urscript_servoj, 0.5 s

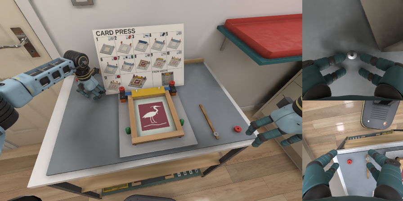R joints 143 91 -133 133 97 -98 -54, 336 -324 153, 0 0 -100, -13 99 0, 70, tips 19 -43 131, 19 43 131, -19 43 131, -19 -43 131. L joints 74 46 -81 65 -98 82 -86, 568 342 6, 0 -1 -100, -26 -96 1, 26, tips 19 21 108, 19 -21 108, -19 -21 109, -19 21 108. Torso joints 638. Base. Head 5 50. Camera 130 7 534, 64 6 -77, 9 -100 0
servoj([2.4991, 1.5861, -2.3174, 2.3273, 1.6913, -1.7092, -0.9438]) # right
rq_move(95) # right
set_thumb([0.019, -0.043, 0.131]) # right
set_index([0.019, 0.043, 0.131]) # right
set_middle([-0.019, 0.043, 0.131]) # right
set_ring([-0.019, -0.043, 0.131]) # right
servoj([1.2881, 0.8057, -1.4221, 1.1405, -1.7191, 1.4379, -1.5072]) # left
rq_move(195) # left
set_thumb([0.019, 0.021, 0.108]) # left
set_index([0.019, -0.021, 0.108]) # left
set_middle([-0.019, -0.021, 0.109]) # left
set_ring([-0.019, 0.021, 0.108]) # left
set_torso([0.638])
set_base([0.000, 0.000, 0.0000])
set_head([0.0899, 0.8715])

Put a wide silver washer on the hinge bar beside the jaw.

servoj([2.4981, 1.5802, -2.3185, 2.3241, 1.6933, -1.7058, -0.9431]) # right
servoj([1.2824, 0.8025, -1.4228, 1.1323, -1.7204, 1.4298, -1.5116]) # left
rq_move(210) # left
set_thumb([0.019, 0.018, 0.110]) # left
set_index([0.019, -0.018, 0.109]) # left
set_middle([-0.019, -0.018, 0.109]) # left
set_ring([-0.019, 0.018, 0.110]) # left
set_base([0.000, 0.000, 0.0001])
